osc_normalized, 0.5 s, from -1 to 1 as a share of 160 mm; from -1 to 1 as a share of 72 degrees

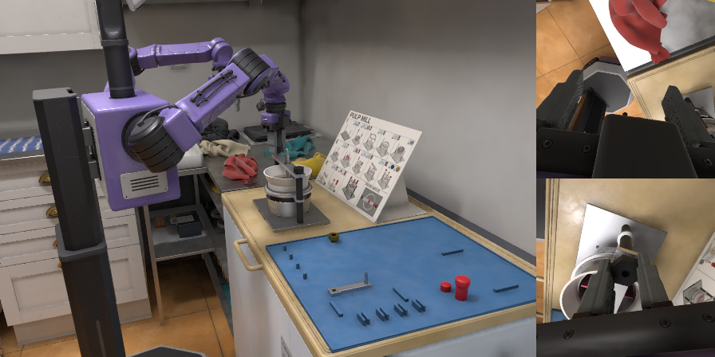R 528 74 190, -1 0 -100, 95 32 -1, 29. L 470 381 292, 0 0 -100, 71 -70 0, 94. Base. Camera -130 -1189 567, 42 85 -32, 89 -45 -5

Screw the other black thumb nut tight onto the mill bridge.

[0.003, 0.001, -0.005, -0.001, 0.000, -0.243, 1.00, 0.000, 0.000, 0.000, 0.000, 0.000, 0.000, -1.00, 0.000, 0.000, 0.000]
